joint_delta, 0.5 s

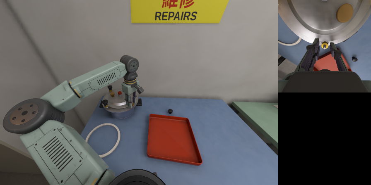R joints -60 104 74 110 71 100 81, 666 22 157, 0 0 -100, 72 -70 0, 32. Torso joints 618. Base. Camera 242 -4 561, 79 -4 -61, -5 -100 0

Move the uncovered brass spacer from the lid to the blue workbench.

R500498502502502498500482 B500500500
